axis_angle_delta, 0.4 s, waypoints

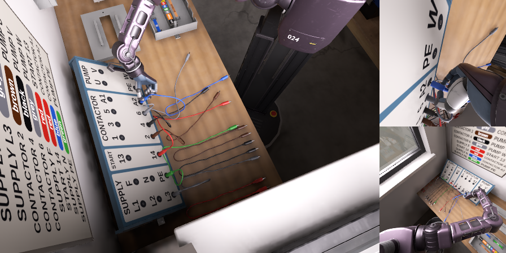R 394 -454 76, 77 37 -53, -64 36 -68, 5, tips 15 25 91, 15 49 93, 5 37 62, -8 34 55, -18 33 50. Base. Camera 750 -201 958, -33 -7 -94, -32 95 4

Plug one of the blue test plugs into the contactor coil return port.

position: 0.1 -0.1 0.0; gripper: 0.0; thumb: 0.4 2.9 -2.1; index: 0.6 -2.5 -2.3; middle: 0.0 0.0 -0.3; ring: 0.0 0.0 -0.3; little: 0.0 0.0 -0.2
